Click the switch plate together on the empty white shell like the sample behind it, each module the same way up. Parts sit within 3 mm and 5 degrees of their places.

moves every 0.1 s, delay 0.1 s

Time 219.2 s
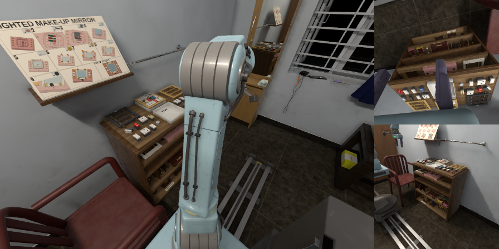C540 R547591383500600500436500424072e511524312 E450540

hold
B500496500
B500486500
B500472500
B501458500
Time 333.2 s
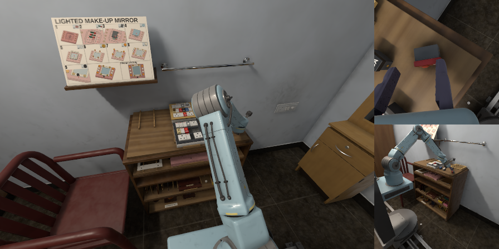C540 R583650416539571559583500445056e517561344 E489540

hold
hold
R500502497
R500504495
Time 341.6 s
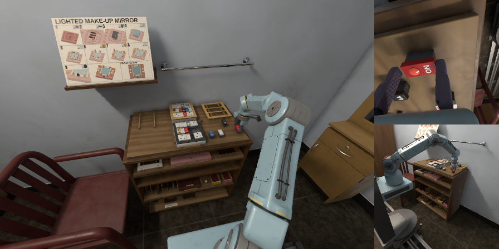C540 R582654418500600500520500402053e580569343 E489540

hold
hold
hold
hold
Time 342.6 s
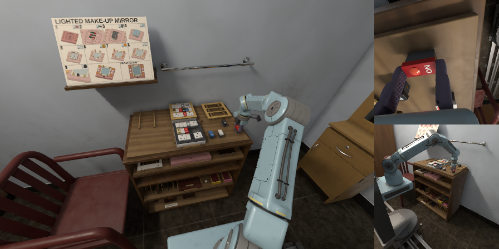C540 R581653418501600500520500402044e579568343 E489540

R470483491
R461482489
R456482487
R453485486
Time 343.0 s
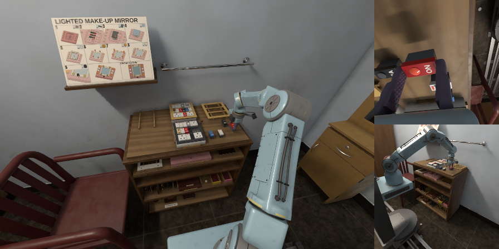C540 R568646413501600500520500402044e571558339 E489540

R452489485
R452494485e482488495
R452496485e482490496
R452497485
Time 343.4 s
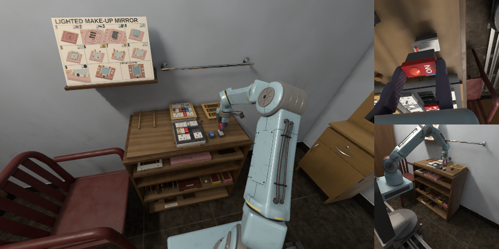C540 R547641407501600500520500402044e562552336 E489540

R450496485
R451497486
R453497486499500501500
R456498486
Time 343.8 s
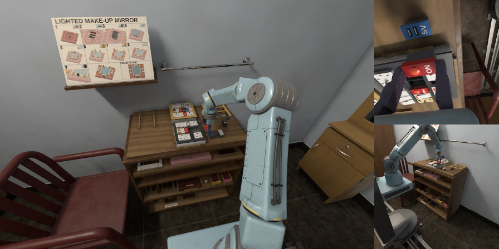C540 R525640401501600500520500402044e552548335 E489540

R461498488
R471500491
R483502495
R493502498
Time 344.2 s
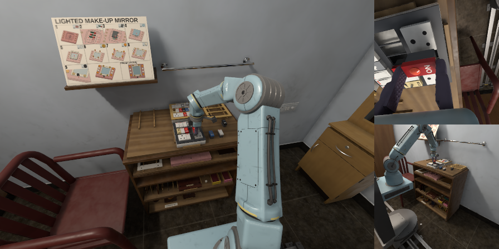C540 R510640396500600500520500402044e546547335 E489540

hold
hold
hold
hold
R499507501
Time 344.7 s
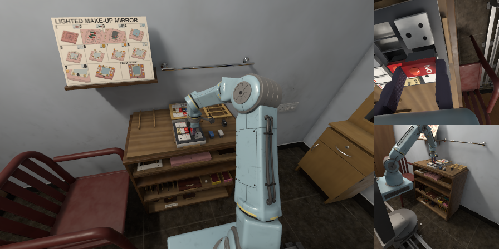C540 R509640396500600500520500402044e545548335 E489540

R498515501501499500500
R498519501
R499516500
R500510500
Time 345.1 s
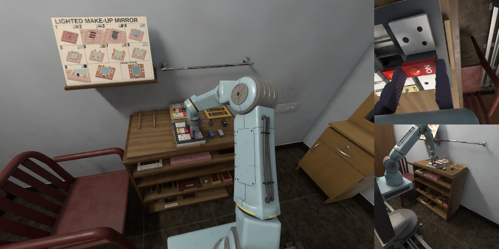C540 R509647396500600500521501402044e545550338 E489540

R500504500
hold
hold
R500507500
R500514500
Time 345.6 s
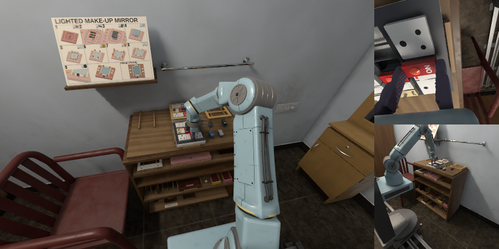C540 R509649396500600501521501402044e545551339 E489540

R500518500
R500516500
R500517500
hold
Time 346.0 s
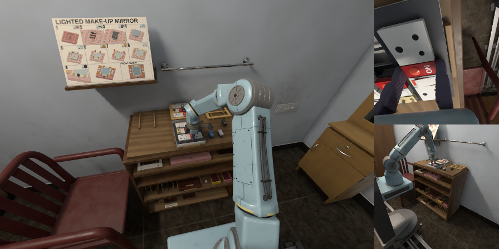C540 R508651397500600501521501402044e544552341 E489540

hold
R500508500
R500500500499500500510
R500499500499500500509
hold
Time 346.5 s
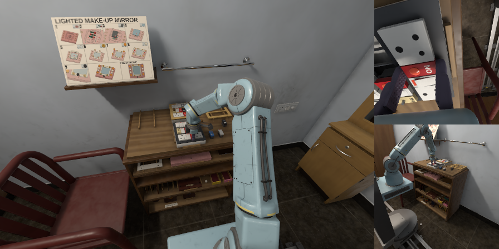C540 R509651396500600500521500402051e544552340 E489540

hold
R500498501
R500494501
R499490502
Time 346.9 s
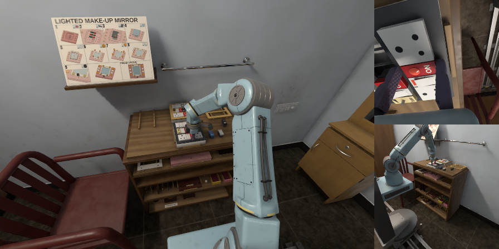C540 R509650396500600500521500402053e544552340 E489540

R492485506
R482483512500500500463
R470487521
R456493529
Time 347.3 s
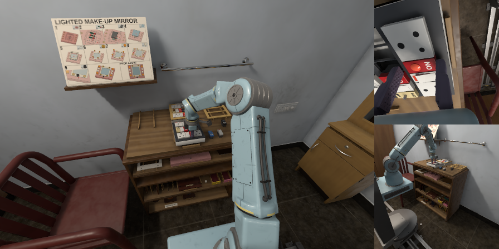C540 R506644398503600496519496402041e540552341 E489540

R498503503500500500500 B500500500
R498505503500500500504
hold
hold
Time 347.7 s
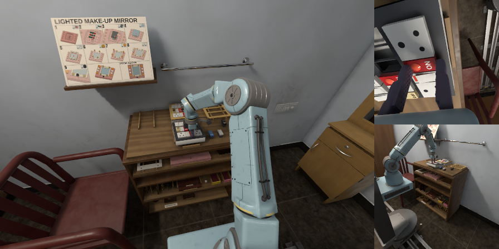C540 R507645397504600496519495402042e541552340 E489540

hold
R496501504501500502500
R496503503
R497505503502500502500
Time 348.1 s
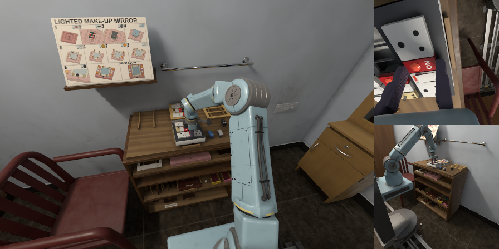C540 R507645397503600496519495402042e541552340 E489540

R497506503502500502500
R498506503502500503500
R498506503502499503500
R498506503
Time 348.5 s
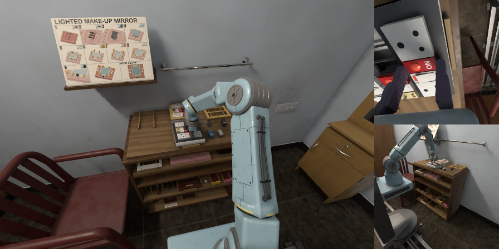C540 R507647396501600499520499402042e543551340 E489540

R498506503501499501500
R499506503501499501500
R499505504
R498503504500499501500
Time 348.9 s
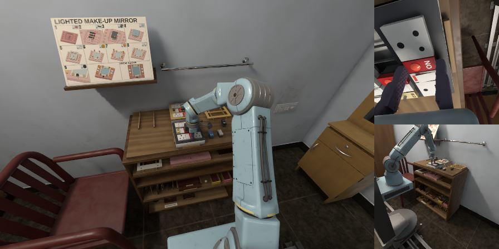C540 R507649396500600501520501402042e543551340 E489540

hold
hold
R499501504500499501510
hold
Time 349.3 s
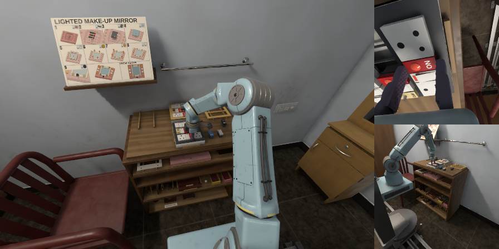C540 R507649396499600501520501402042e544551339 E489540

hold
R498502505
R498501505500500500500
R499499504
